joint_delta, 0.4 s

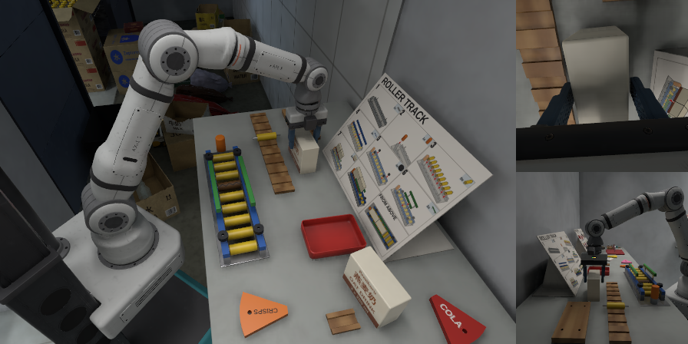R joints 28 27 89 0 63 105, 559 -269 74, 1 0 -100, 73 -69 0, 65. Torso joints 360. Base. Camera -152 -588 683, 60 41 -69, 56 -83 -1

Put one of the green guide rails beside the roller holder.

R500494492500513499503 B500500500
